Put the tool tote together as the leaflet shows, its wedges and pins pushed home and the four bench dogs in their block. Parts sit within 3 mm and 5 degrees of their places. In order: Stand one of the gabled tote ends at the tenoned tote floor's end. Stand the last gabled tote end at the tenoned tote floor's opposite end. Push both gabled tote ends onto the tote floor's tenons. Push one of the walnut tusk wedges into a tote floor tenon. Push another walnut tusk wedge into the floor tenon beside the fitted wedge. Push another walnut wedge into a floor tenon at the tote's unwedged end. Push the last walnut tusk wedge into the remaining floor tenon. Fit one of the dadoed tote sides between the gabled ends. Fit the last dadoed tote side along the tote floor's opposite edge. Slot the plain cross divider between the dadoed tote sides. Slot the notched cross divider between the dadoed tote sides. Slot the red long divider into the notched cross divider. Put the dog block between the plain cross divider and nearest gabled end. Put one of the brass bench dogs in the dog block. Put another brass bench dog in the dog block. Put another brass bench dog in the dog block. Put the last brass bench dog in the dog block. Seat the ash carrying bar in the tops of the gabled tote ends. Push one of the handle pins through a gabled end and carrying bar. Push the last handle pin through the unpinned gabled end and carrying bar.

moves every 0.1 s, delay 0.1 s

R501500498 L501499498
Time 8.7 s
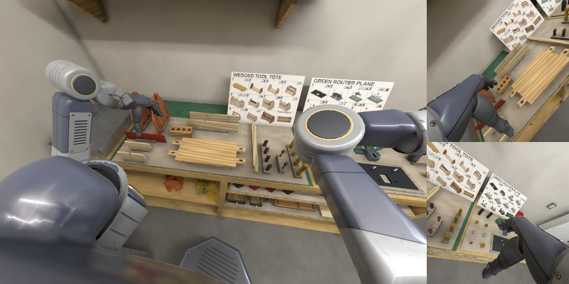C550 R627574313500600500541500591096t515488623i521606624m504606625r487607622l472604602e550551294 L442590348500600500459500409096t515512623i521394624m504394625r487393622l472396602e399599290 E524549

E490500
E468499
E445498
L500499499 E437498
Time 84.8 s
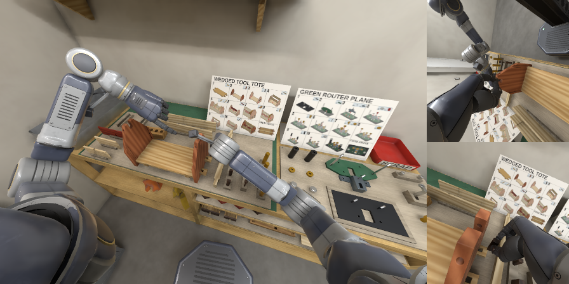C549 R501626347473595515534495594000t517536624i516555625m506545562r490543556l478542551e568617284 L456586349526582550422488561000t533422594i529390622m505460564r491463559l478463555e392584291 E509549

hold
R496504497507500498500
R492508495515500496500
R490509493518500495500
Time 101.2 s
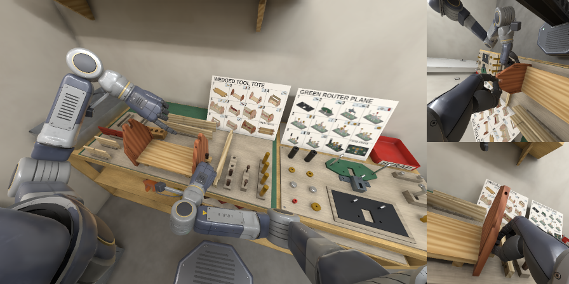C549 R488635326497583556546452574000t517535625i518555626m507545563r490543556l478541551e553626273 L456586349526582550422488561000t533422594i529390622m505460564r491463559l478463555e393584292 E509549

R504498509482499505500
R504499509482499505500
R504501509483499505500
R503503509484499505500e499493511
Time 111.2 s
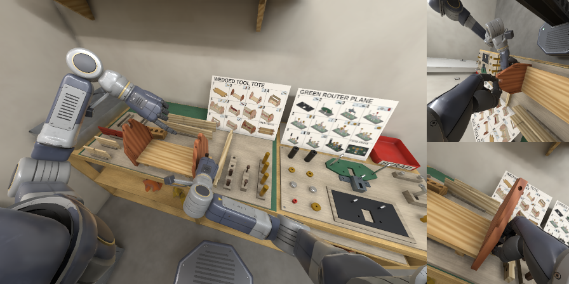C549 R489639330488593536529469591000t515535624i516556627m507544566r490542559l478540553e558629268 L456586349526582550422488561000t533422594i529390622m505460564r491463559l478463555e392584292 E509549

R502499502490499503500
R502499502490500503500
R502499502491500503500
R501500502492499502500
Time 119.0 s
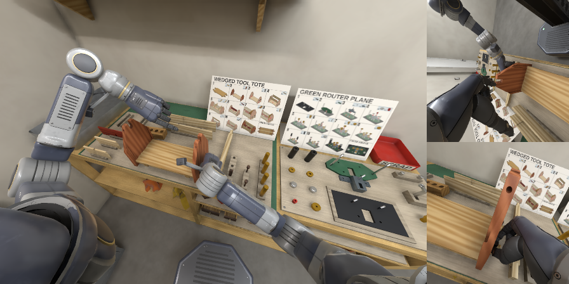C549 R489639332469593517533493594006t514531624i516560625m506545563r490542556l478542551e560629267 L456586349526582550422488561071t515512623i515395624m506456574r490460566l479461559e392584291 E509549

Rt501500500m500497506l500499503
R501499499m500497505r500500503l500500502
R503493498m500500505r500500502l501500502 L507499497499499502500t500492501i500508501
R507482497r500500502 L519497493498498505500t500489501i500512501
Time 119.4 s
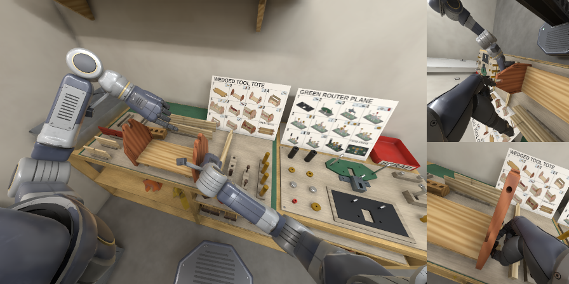C549 R489639332469593517533493594011t515528624i515566625m507542570r490540562l478539555e560629267 L456586349526582550422488561071t515512623i515395624m506456574r490460566l479461559e392584292 E509549

R512476497501498500500m500500502r500500502 L534494489496498508500t500485501i500512501
R518478496502493499500m500500502r500500502l500500502 L546492486494497510500t500488500i500507499e516474528
R524484495502488498500r500500502 L552492484493496512500t500487500i500509499e524467534
R527490494502484498500l500500502 L554492483493496513500t500487500i500511500e532465536
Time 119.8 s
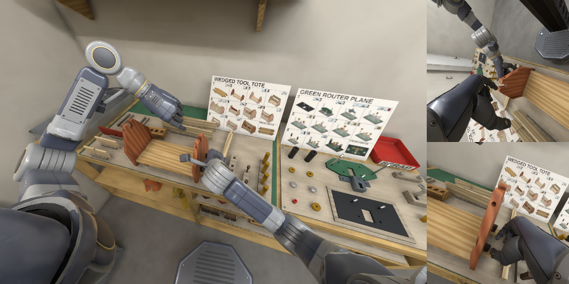C549 R494631331469593518528492596011t515528624i515566625m507543574r490540564l479539557e562629267 L468585346515588546421483559049t515497624i515409626m506456574r490460566l479461559e397577300 E509549

R527493495503483497500 L553494482493497513500t500487500i500512500e538465534
R527493495504483497500e516506477 L551498482494500514500t500489500i500512500
R526494495504482497500e514506479 L543505483495505513500t500491500i500512500
R527494495503482497500 L531513484497511511500t500492500i500512500
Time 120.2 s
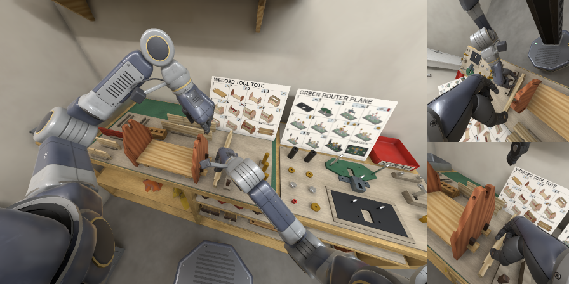C549 R505627329469594514503487599011t515528624i515566625m507543574r490540566l479539559e569632257 L490583338494593536424472558027t515482624i515423625m506456574r490460566l479461559e413563315 E509549

R527493495503482497500 L521518486499515510500t500492500i500505500
R526494495504482497500 L514521487499516509500t500497500i500505500
R526494495504482496500 L512521488499516508500i500501500e519496506
R527494495503482496500 L511521488499517508500t500497499i500507499m500500499e519490505
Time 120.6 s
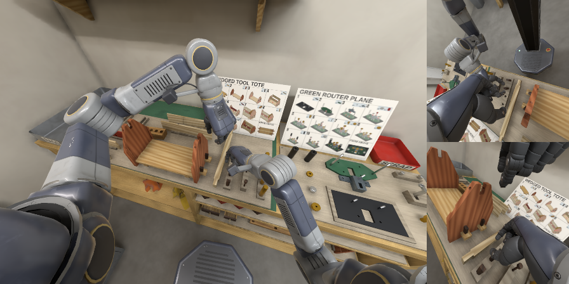C549 R516625327470595510476482595011t515529624i515566625m507543574r490540566l479539559e572633249 L500590332486592535442463573014t515473625i515433626m506456574r490460566l479461559e427560321 E509549

R527494495503482497500 L512521489499517508500t500498500i500501500m500500499e520495505
R527494495503482497500 L512521488499516508500t500495499i500506499r500500499e523500505
R527494495503482496500 L512522488499516508500t500500501i500498500m500500501r501500500e524497504
R526494495503482497500 L511521489499517508500t500501500m500500501e524492503
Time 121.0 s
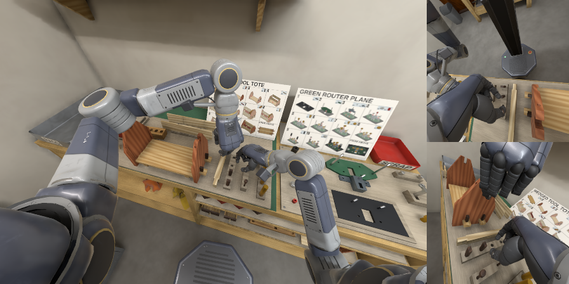C549 R528622325472596507450479584011t515529624i515566625m507543574r490540566l479539559e579631249 L506599328483591538467459585009t515471624i516437625m506456574r490460566l479461559e436557323 E509549

R526494495503482497500 L512523491497516508500r500500501e527499503
R526494495503482497500 L513528494494515508500e532512503
R526494495503482497500 L514532500491514507500i499499500e533519502
R526494495503482497500 L515535505488512506500e533521499
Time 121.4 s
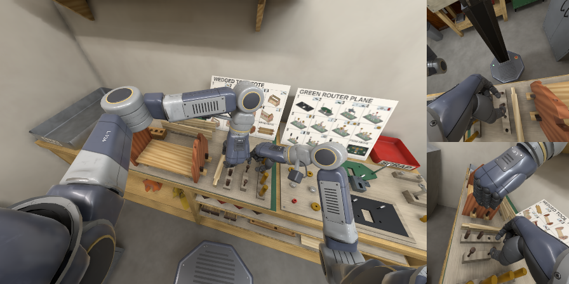C549 R540620323475597505428478566011t515529624i515566625m507543574r490540566l479539559e587627250 L511611325481591537494461592011t515472624i516435625m506456575r490460566l479461559e448558325 E509549

R526494495503482496500 L515536509487510506500e536523496
R525494495503482496500 L515535510486509506500e541522493
R525494495503483497500 L512531508487507505500e539518491
R525494495503483497500 L509524506490505504500
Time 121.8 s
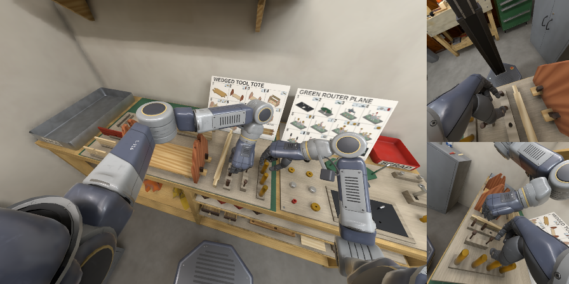C549 R552617321479598503412480543011t515529624i515566625m507543574r490540566l479539559e595622253 L518627327477595522513481597011t515472624i515435625m506456575r490460566l479461559e464568323 E509549

R521494495503485497500e520482505 L505514504495504502500
R515496496502488498500e518483502 L501506501
R509497497501493498500e512488501
L498499499500500500500
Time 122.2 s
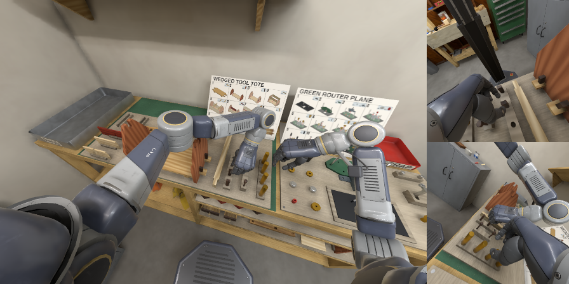C549 R562615320482598503404482521011t515529624i515566625m507543574r490540566l479539559e602615255 L520634329474596513519491598011t515472624i515435625m506456575r490460566l479461559e473572320 E509549

R499499499500499500500
hold
hold
L499506499
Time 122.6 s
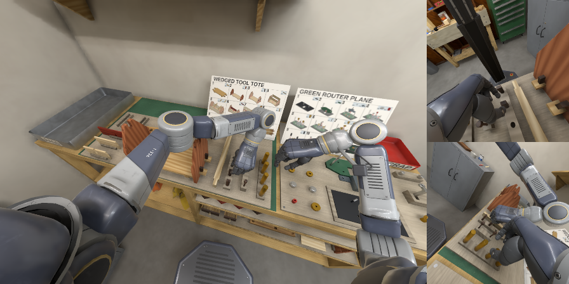C549 R563615320483598503403482518011t515529624i515566625m507543574r490540566l479539559e604613255 L520634329474596513519492598011t515472624i515435625m506456575r490460566l479461559e474572320 E509549

L498513499
L498515499501500500500
L498513499
L498507499
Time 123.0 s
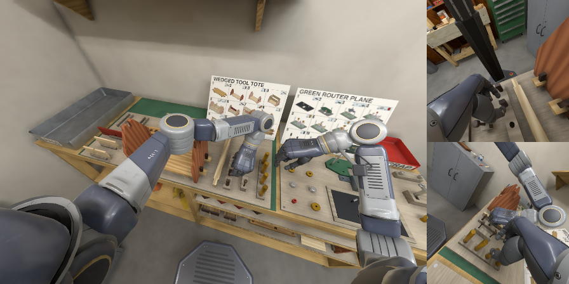C549 R563615320483598503403482519011t515529624i515566625m507543574r490540566l479539559e604613256 L520639329474596514519491598011t515472624i515435625m506456575r490460566l479461559e474574319 E509549

hold
hold
Lt500496500i500503500
Li501504500
Lt500496500
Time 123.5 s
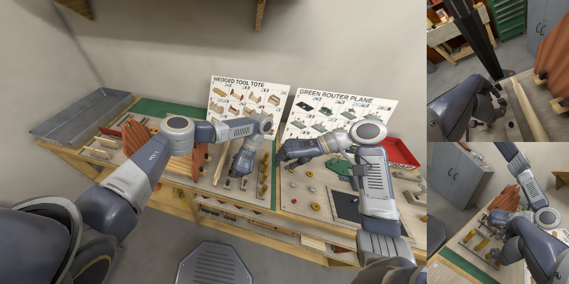C549 R563615320483598503403482519011t515529624i515566625m507543574r490540566l479539559e604614256 L520640329474595514519491598010t515471624i515435625m506456575r490460566l479461559e474575319 E509549

Lt500496500i501504500
Li500504500
Lt500497500i500504500
Lt500496500i500504500
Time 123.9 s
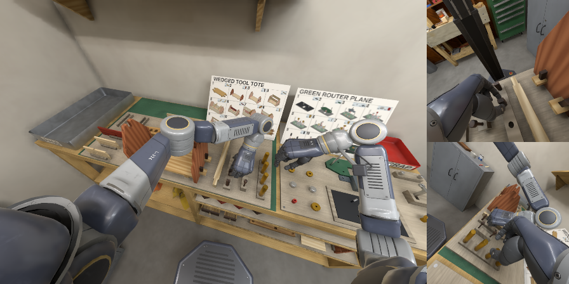C549 R563615320483598503403482519011t515529624i515566625m507543574r490540566l479539559e604614255 L520640329474595514519491598003t515466624i516440625m506456574r490460566l479461559e474575319 E509549

Li500504500
Lt500499499i500502499
Lt500495498i501506498m500500498r500500498l500499499
L499500499t501490496i502510496m500500497r500500497l500500497
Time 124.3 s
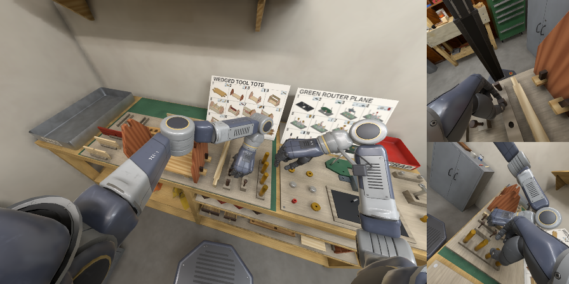C549 R563615320483598503403482519011t515529624i515566625m507543574r490540566l479539559e604613256 L520640329474595514519491598001t515465625i516442626m506456574r490460566l479461559e474575319 E509549

Lt501489497
Lm500500497r500500497l501500497
Li501510497m500500497r500500497
Lm500500497l501499498
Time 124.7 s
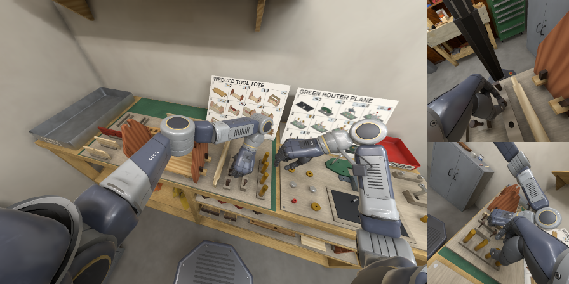C549 R563615320483598503403482519011t515529624i515566625m507543574r490540566l479539559e604614255 L520641329474595514519491598000t515464624i516443625m506456571r490460563l479461556e474575319 E509549

Lm500500497r500500497l500500498
hold
L499497499i502509496m500500497r500499497l500500498
L499487499t501492497i502508497m500500497l500499498
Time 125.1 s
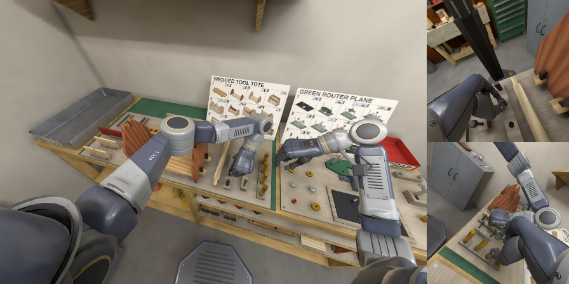C549 R563615320483598503403482519011t515529624i515566625m507543574r490540566l479539559e604613256 L520640329474595514519491598000t515464624i516444625m506456568r490460560l479461554e474575319 E509549

L499476499i501507497m500500497r500499498
L498473499t501493498m500500497l500499499e497485503
L498476498i501507498m500499498r499499499l500499499
L499485499t501494498
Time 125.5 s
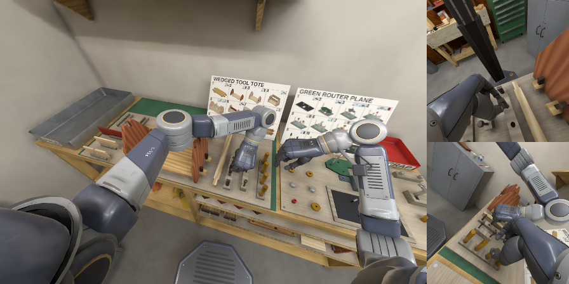C549 R563615320483598503403482519011t515529624i515566625m507543574r490540566l479539559e604613255 L520631329474595514519491598000t515464624i516443625m507456564r490459557l478459552e473571320 E509549

Li501506498r500498499
hold
hold
L494491496504498498500t500494499m500500501e487490505
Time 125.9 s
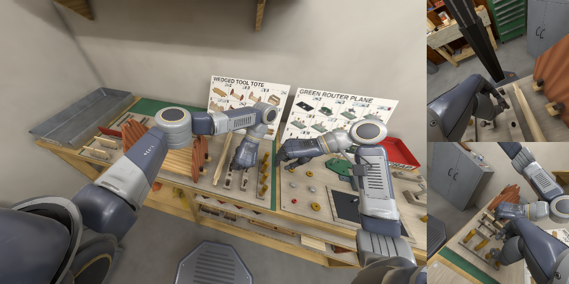C549 R563615320483598503403482519011t515529624i515566625m507543574r490540566l479539559e604613255 L520629329474595514519491598000t516464624i516443625m507455563r490457556l478459551e473569321 E509549

L489482492509495496500e471478509
L484474489513492494500e461474510
L482469487515491493500r499500501l500500501e457474506
R499500499e501502502 L480467488515489493500e458476503
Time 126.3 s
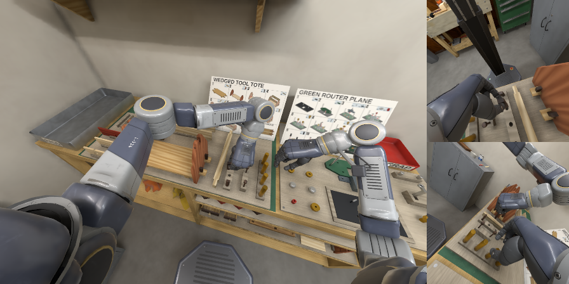C549 R563615320483598503403482519011t515529624i515566625m507543574r490540566l479539559e603614255 L516621327479594527510475596000t515464624i516443625m507455564r490457556l478459551e462562324 E509549

L481467491513486492500e459479500
L483468498509484491500e460479497
L483472504505483491500
L484473509503482491500
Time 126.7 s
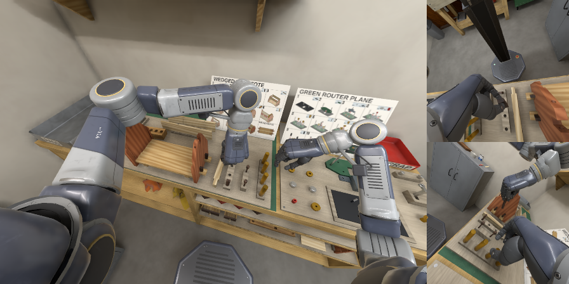C549 R563615320483598503403482519011t515529624i515566625m507543574r490540566l479539559e604614256 L509606325483590539485459590000t515464624i516443625m507455564r489457557l478459552e444551324 E509549

L485474511501481491500
L486474511501481491500
L486475511501481490500
L486475511501482490500e471494489
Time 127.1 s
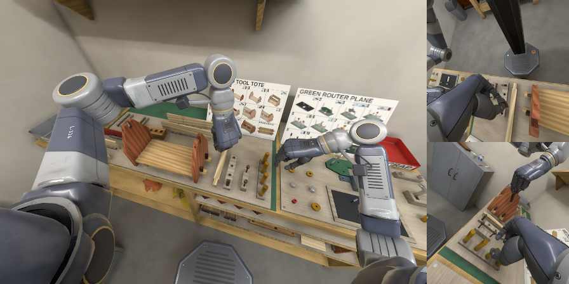C549 R563615320483598503403482519011t515529624i515566625m507543574r490540566l479539559e604614255 L503595330485592537455461580000t515464624i516443625m507455564r489457557l478459552e430548321 E509549

L485475511501482491500e473497489
L484477511501481491500e474502489
L482480511500481491500
L477484511499481491500
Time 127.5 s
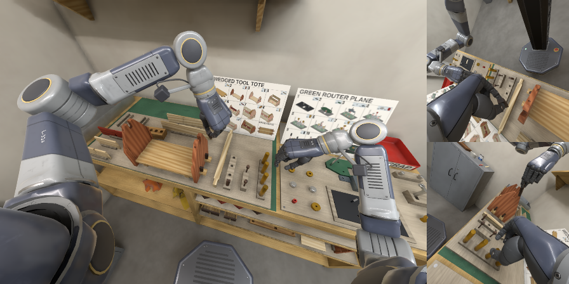C549 R563615320483598503403482519011t515529624i515566625m507543574r490540566l479539559e604614256 L496584335488593534429468562000t515464624i516443625m507455564r489457557l478459552e417547316 E509549

L472489510498481491500
L466493510498481491500e467509478
L463497511497481492500e466511475
L462499511496481492500e470513475
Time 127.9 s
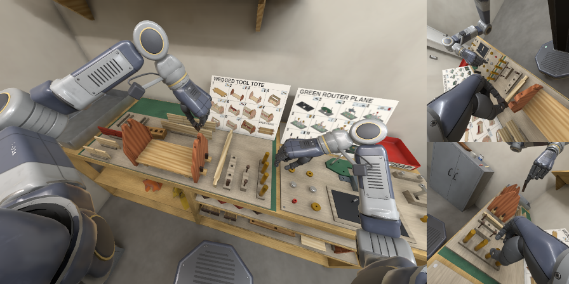C549 R563615320483598503403482519011t515529624i515566625m507543574r490540566l479539559e604613256 L483580340492596528410481539000t515464624i516443625m507455564r489457557l478459552e403550307 E509549

L462499511497481492500e473513474
L462499511497481492500e475513473
L462499510496482492500e479513475
L461499511496482492500e481512474
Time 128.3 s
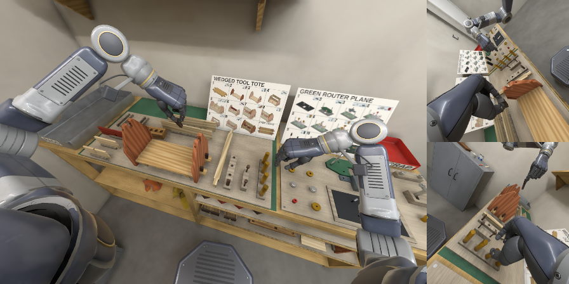C549 R563615320483598503403482519011t515529624i515566625m507543574r490540566l479539559e604614256 L467580345497598521401495512000t515464624i516443625m507455564r489457557l478459552e391556295 E509549

L461499511497481492500
L462499510497481492500
L462498511496481492500
L462499511496481492500e490506479
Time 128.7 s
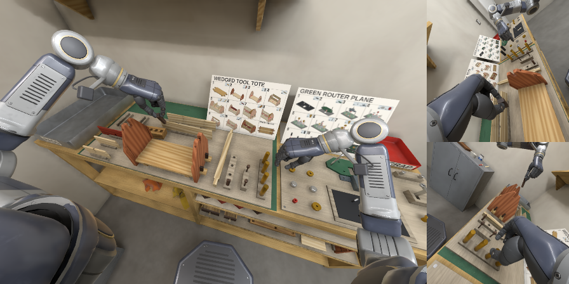C549 R563614320483598503403482519011t515529624i515566625m507543574r490540566l479539559e605613256 L450579350505599516402508484000t515464624i516443625m507455564r489457557l478459552e383561284 E509549

L462499510497481492500
L462499509497481492500
L462499510496481492500e495506485
L462499510496481492500e496504486
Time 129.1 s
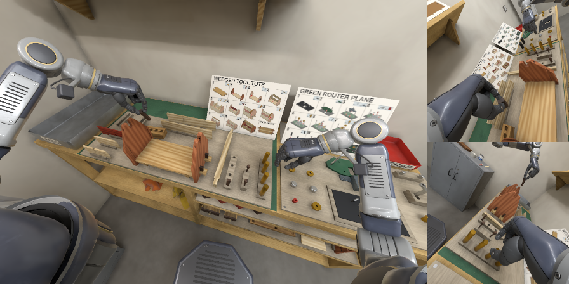C549 R563614320483598503403482519011t515529624i515566625m507543574r490540566l479539559e605613256 L433579355514598513412518455000t515464624i516443625m507455564r489457557l478459552e379565275 E509549

L462499510497481493500e496502486
L462499510497481492500e497504489
L462499510496481492500e498503492
L462499510497481492500e498501492
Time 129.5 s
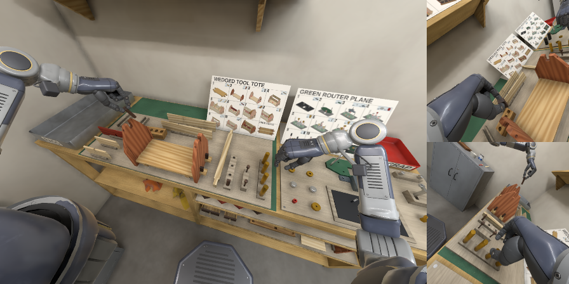C549 R563615320483598503403482519011t515529624i515566625m507543574r490540566l479539559e604614256 L417579360523597512432525431000t515464624i516443625m507455564r489457557l478459552e378567268 E509549

L463501510497481492500e498500491
L467510510497482491500t502494498i501506498
L472522511499483491500
L481539512501484491500
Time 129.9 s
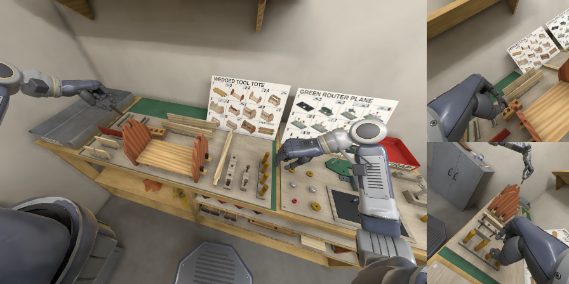C549 R563615320483598503403482519011t515529624i515566625m507543574r490540566l479539559e604613256 L401582365532594515457528414000t516464624i516443625m507455564r489457557l478459552e377569265 E509549

L489552511502486491500e506538490
L495558510502488492500e509539491
L499558509502491494500e511537495
L503556506500494497500e511531499
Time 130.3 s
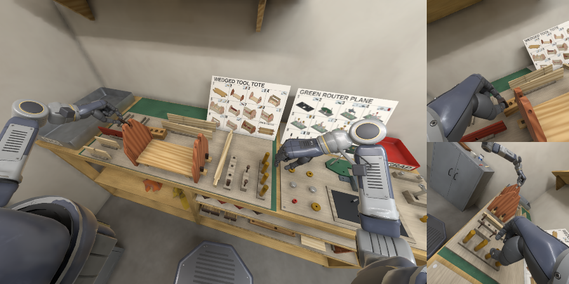C549 R563615320483598503403483519011t515529624i515566625m507543574r490540566l479539559e604614256 L397606370540588524479534408000t517464624i516443625m507455564r489457557l478459552e380584261 E509549

L505552503497497499500e510523502
L505540500497499501500e508515504
L504527499497500501500e505509504
L503513499t500494498e502504503
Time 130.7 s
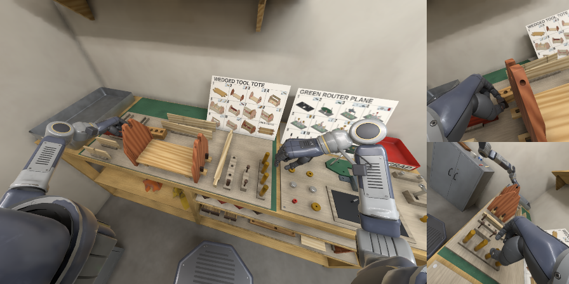C549 R563615320483598503403482519011t515529624i515566625m507543574r490540566l479539559e604614256 L398626372541589523483531407000t517464624i516443625m507455564r489457557l478459552e384595260 E509549

L501503499
hold
hold
hold
hold
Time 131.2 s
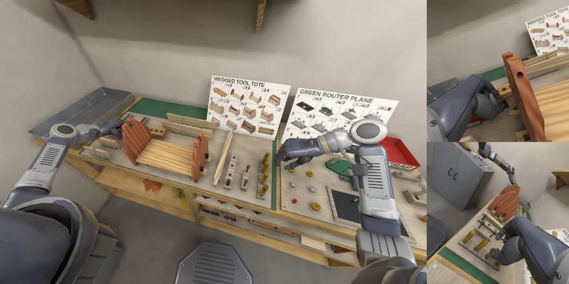C549 R563615320483598503403482519011t515529624i515566625m507543574r490540566l479539559e604613256 L399628372541589522483530406000t516464624i516443625m507455564r489457557l478459552e384596261 E509549

L502498499
hold
hold
hold
L505501497500501501500
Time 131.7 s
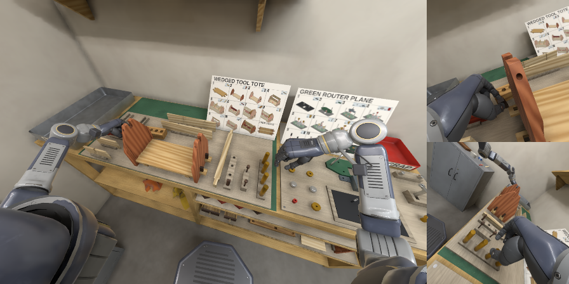C549 R563615320483598503403482519011t515529624i515566625m507543574r490540566l479539559e604613256 L399628372541589522483530406000t516464624i516443625m507455564r489457557l478459552e384596261 E509549

L510504496501502502500
L512505495501502502500
L512505495500502501500t499495498
L508504497
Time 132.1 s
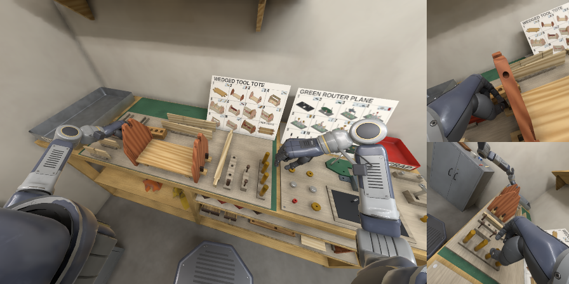C549 R563615320483598503403482519011t515529624i515566625m507543574r490540566l479539559e604613256 L403630371539590521480531407000t516464624i516443625m507455564r489457557l478459552e385597260 E509549

L504504498
L502504498
L501503497
L500502497
